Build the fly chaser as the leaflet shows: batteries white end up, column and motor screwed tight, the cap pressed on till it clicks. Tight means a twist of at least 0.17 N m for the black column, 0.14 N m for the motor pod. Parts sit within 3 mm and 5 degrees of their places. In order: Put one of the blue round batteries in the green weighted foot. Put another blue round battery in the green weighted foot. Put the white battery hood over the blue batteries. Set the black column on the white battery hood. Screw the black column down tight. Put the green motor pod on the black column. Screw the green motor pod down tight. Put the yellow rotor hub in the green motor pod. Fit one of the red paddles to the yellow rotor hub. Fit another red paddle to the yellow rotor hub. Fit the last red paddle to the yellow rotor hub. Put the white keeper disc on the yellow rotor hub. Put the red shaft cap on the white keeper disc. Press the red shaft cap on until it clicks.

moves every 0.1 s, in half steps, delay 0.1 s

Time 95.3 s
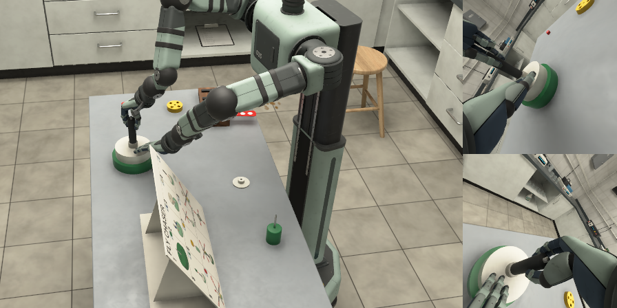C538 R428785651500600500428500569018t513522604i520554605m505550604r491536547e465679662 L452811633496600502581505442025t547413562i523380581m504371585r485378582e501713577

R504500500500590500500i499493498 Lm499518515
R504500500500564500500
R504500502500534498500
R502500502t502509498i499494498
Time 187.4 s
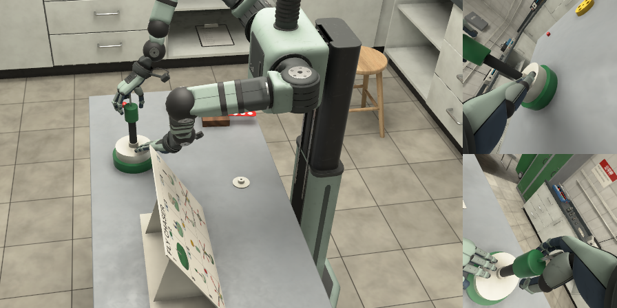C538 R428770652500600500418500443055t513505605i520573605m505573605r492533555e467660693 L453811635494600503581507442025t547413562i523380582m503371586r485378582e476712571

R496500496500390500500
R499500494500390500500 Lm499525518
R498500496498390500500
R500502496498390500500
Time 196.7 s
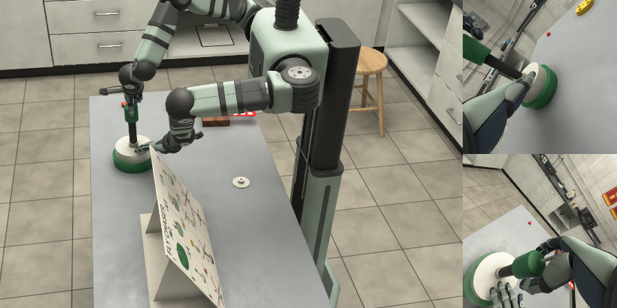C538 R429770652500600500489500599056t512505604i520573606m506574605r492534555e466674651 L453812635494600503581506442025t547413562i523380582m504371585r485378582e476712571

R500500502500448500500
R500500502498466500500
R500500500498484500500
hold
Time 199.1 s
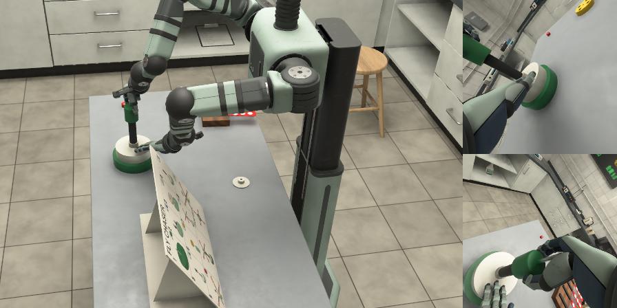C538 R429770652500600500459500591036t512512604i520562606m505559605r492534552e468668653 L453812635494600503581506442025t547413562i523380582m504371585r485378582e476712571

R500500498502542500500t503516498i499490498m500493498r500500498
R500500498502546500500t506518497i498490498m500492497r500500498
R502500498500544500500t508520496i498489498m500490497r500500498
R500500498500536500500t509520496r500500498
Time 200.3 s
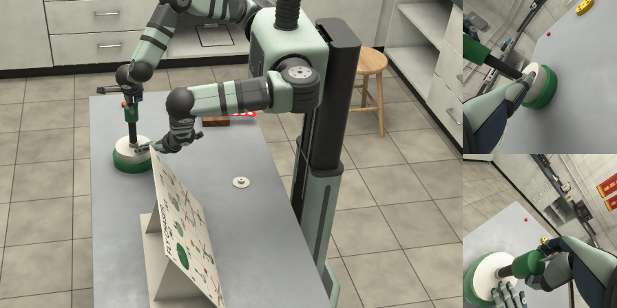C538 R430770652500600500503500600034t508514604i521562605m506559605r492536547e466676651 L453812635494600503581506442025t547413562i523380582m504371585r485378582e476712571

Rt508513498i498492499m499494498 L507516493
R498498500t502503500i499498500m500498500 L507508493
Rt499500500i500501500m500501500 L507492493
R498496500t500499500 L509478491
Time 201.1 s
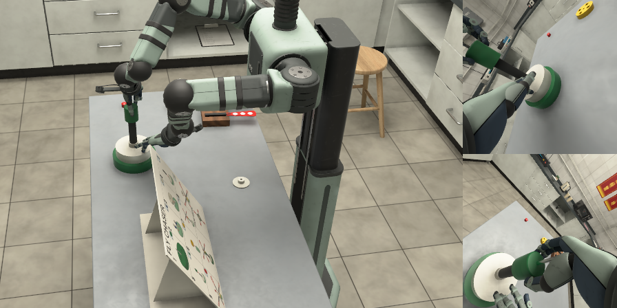C538 R429768652500600500504500600039t508511604i521564606m506562606r492536547e466674651 L453803633499600500581501442013t547413562i523380582m502395604r485378582e476704569

R504436500t503491500i499509500m500514499r500499504 L505432444500490498500m501480487
R504428502t503490500i499510500m500514499r500500505 L506428432500488498500m501480486
R505432509t502490500i499511500m500511500r500499505 L505428422500486498500m501489490
R510442519500498500500t501490500i499511500m500509500r500499504 L505428418500484500500m501494494
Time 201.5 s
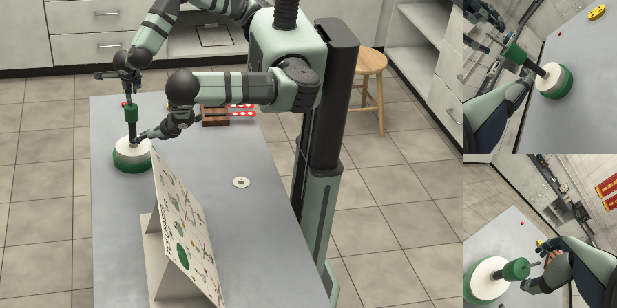C538 R429756652500600500504500600058t511503604i521573606m506575605r492535551e470666652 L454789622500600500585500448021t547413562i523380582m503379594r485378582e479691558

R515456537500496500500t501494500r500499503 L504428416498484500500m500495494
R521474554500492500500e514460539 L504430418498486500500e555446431
R529494573500490500500e509464553 L503432420500486500500e563454427
R534510587500490500500e502470566 L504432416500484500500m500499499e571456430
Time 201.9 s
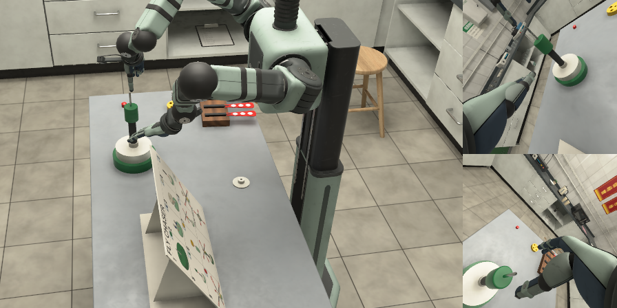C538 R431747658500600500501500600077t513494604i520584606m506583605r492534555e474657659 L455774604500600500591500458024t547413562i523380582m503372586r485378582e489678544

R536528592500488500500 L506436414498484500500e574462437
R534542589500488500500 L504442412498486500500
R533556583500488500500 L504448408500486498500
R531568581500486500500 L505452404500484498500
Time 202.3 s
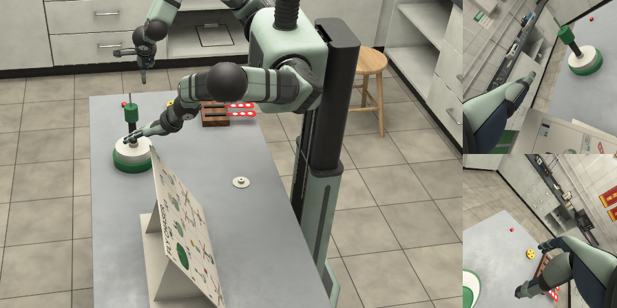C538 R438752677500600500492500600077t513494604i520584606m506584605r492534555e473652673 L455761586499600500595500468025t547413562i523380582m503371585r485378582e505670529

R531576577500486500500 L505458402498484500500
R531580577500486500500 L503462400498484500500
R531580577500486500500 L503468398498484500500
R529578577500488500500 L506470396500486500500e576532461
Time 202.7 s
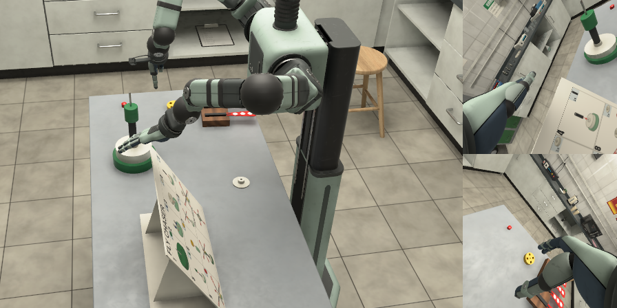C538 R444767693500600500482500598077t513494604i520584606m506584605r492534555e467659682 L456752566500600500598500479025t547413562i523380582m503371585r485378582e524669518

R529578577500488500500 L505472398500486500500e569536466
R529578577500486502500 L505474404500486500500e557532475
R529580577500486502500 L504478418498488500500
R529580579500486502500 L504482434498490500500
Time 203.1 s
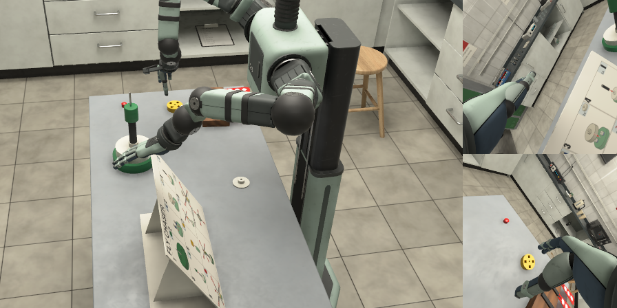C538 R449784709500600500473500596077t513494604i520584606m506584605r492534555e460672691 L457746545500600501599500489025t547413562i523380582m503371585r485378582e539676511

R529578577500486500500 L504486458498492500500
R527574573500488500500 L502490474
R524564562500490502500
R520552550500492502500
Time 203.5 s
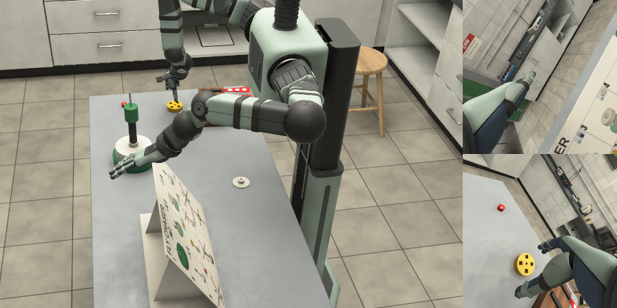C538 R454798722501600500464500593077t513494604i520584606m506584605r492534555e457687702 L457744535500600500600500494025t547413562i523380582m503371585r485378582e544679509

R515534536500494500500
R508518521500496500500
R505508509
hold
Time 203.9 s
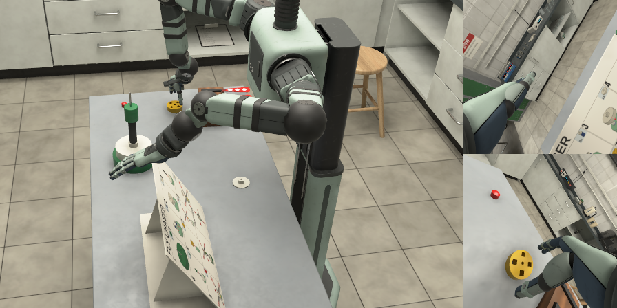C538 R458808732500600500459500591077t513494604i520584606m506584605r492534555e457695708 L457743534500600500600500494025t547413562i523380582m503371585r485378582e544679509

R502500500
hold
hold
R500504502
R498508502
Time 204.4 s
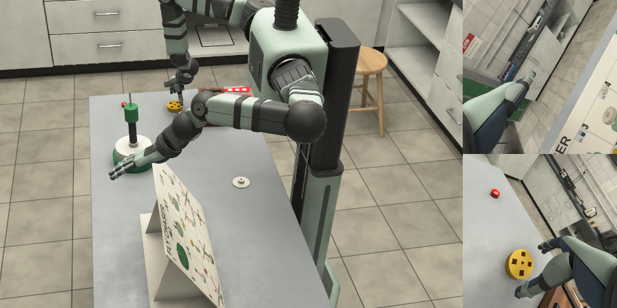C538 R458809732500600500459500591077t513494604i520584606m506584605r492534555e457695708 L457743534500600500600500494025t547413562i523380582m503371585r485378582e544679509

R496516504
R491524505
R493528505
R498528504
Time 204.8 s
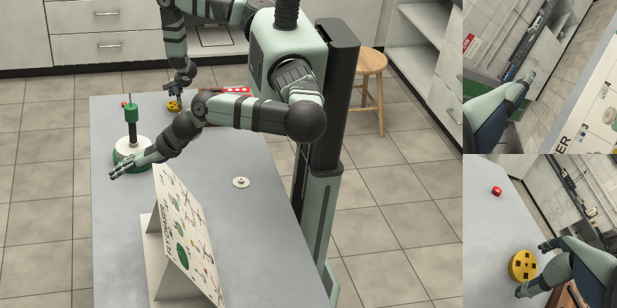C538 R457812733500600500459500591077t513494604i520584606m506584605r492534555e457698708 L457743534500600500600500494025t547413562i523380582m503371585r485378582e544679509

R500526502
R500520500
R502514500
R502508502
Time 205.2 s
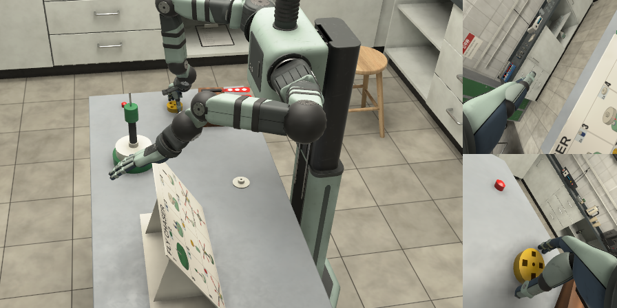C538 R456818733500600500459500591077t513494604i520584606m506584605r492534555e457704707 L457743534500600500600500494025t547413562i523380582m503371585r485378582e544679509

hold
R502500500
R502500500
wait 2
Rt500504500i500498500m500496500
Rt500506500i500496500m500495500
Rm500495500
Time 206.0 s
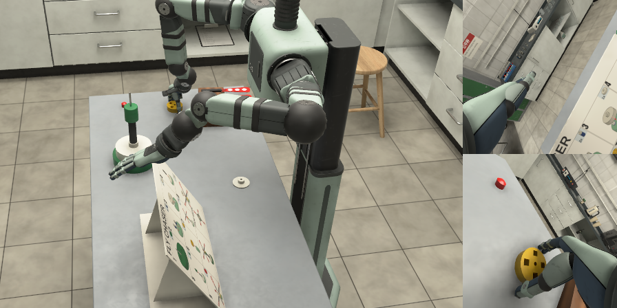C538 R456819733500600500459500591076t513495604i520583606m506583605r492534555e457705707 L457743534500600500600500494025t547413562i523380582m503371585r485378582e544679509

Rt500505500i500497499m500495500
Rt500506500i500497499m500495500
Rt500506500i500496500m500495500
Rt500506500i500494500m500495500
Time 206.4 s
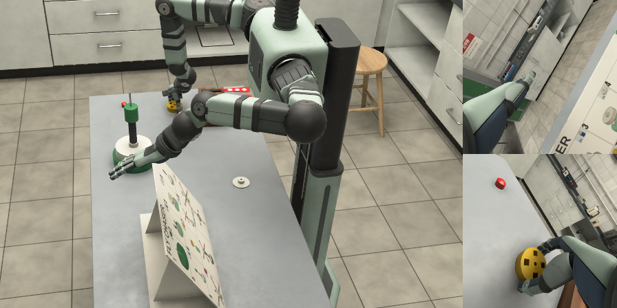C538 R456819733500600500459500591063t513502604i519578605m506577605r492534555e457705707 L457743534500600500600500494025t547413562i523380582m503371585r485378582e544679509

Rt500505500i500494500m500495500
Rt499500500m499500500
Rt500505500i500499500m500499500
Rt500510500i500498501m500497500r500500499
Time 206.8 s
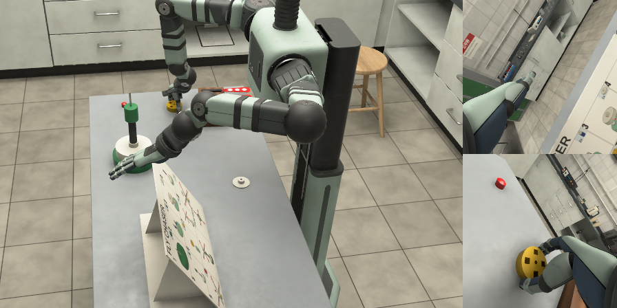C538 R456819733500600500459500591056t513505604i520574605m505573605r492534555e457705707 L457743534500600500600500494025t547413562i523380582m503371585r485378582e544679509

Rt501514500i500496501m500495500r500500497
R502498500i500494500
R502494500i500493500m500493499
R502488500r500500498
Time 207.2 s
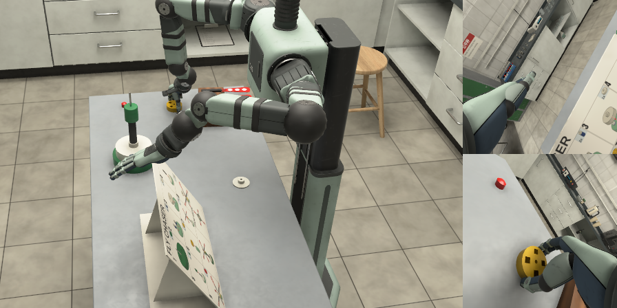C538 R456819733500600500459500591054t513507605i520575606m505573605r492534553e457705707 L457743534500600500600500494025t547413562i523380582m503371585r485378582e544679509

R502480502r500500498
R500472498500498500500t501512499r500500498
R499466492500494500500
R496458482500484500500i499494500r500500498
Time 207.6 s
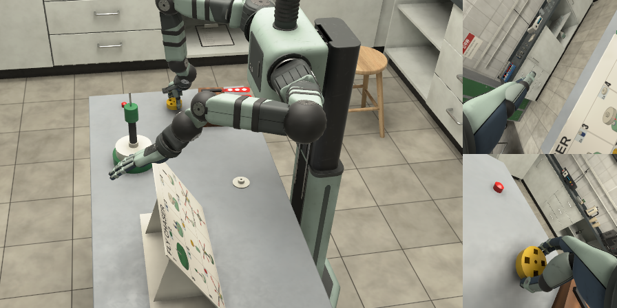C538 R456815733500600500458500591054t513507605i520574605m505572605r492534550e457701708 L457743534500600500600500494025t547413562i523380582m503371585r485378582e544679509

R491448471500472500500
R484440454498460500500e505436488
R479434440498448500500r500501498e511432489
R476430432500438502500 L504498500
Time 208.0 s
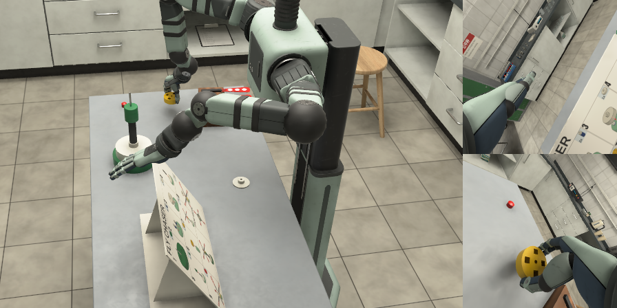C538 R454805727500600500442500581054t513507605i520574605m505572605r492534549e457690706 L457743534500600500600500494025t547413562i523380582m503371585r485378582e544679509

R475428427500434502500
R475426425498432500500
R475424423498432500500r499501500
R475424423498430500500
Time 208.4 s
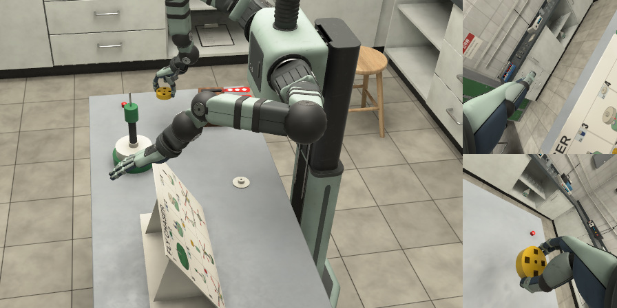C538 R448790712500600500412500547054t513507605i520574605m505572605r492535547e462673705 L457743534500600500600500494025t547413562i523380582m503371585r485378582e545679509

R475426423500432500500
R473426423500430500500
R473426423498430500500
R473424423498430500500
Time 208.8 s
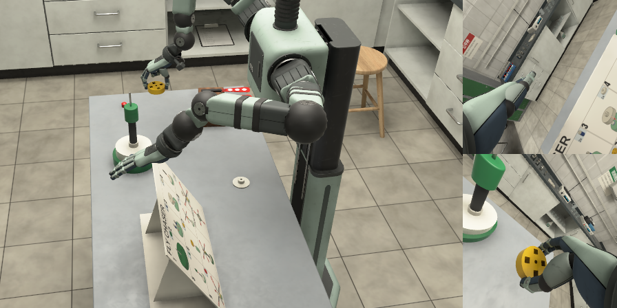C538 R443774696500600501400500499054t513507605i520574605m505572605r491536547e473658708 L457743534500600500600500494025t547413562i523380582m503371585r485378582e545679509

R473424423498430502500
R475424423498430502500
R475424423500432500500
R475426425500434500500
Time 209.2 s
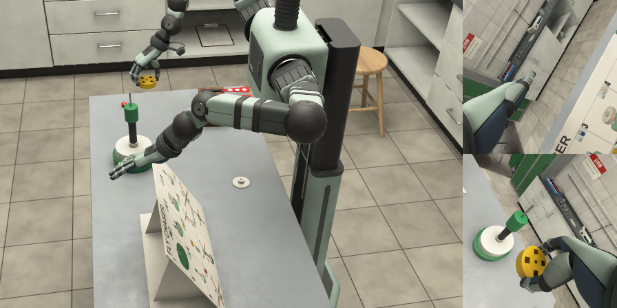C538 R437759679500600500413500451054t513507605i520574605m505572605r491536547e483647706 L457743534500600500600500494025t547413562i523380582m503371585r485378582e544679509

R476432430498436500500
R478442436498442500500
R481456444500452500500
R486474455500462500500
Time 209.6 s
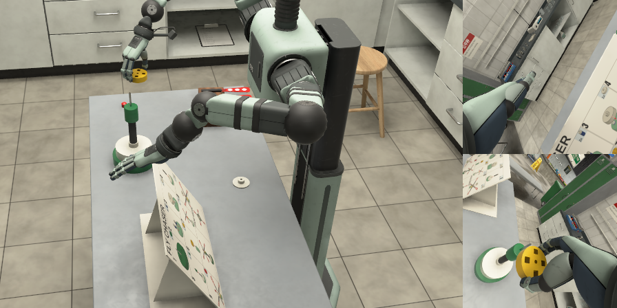C538 R432745664500600500443500418054t513507605i520574605m505572605r491536547e486643701 L457743534500600500600500494025t547413562i523380582m503371585r485378582e544679509

R489490465498472500500
R490502473498480500500
R494508479498484500500
R497512486500488500500
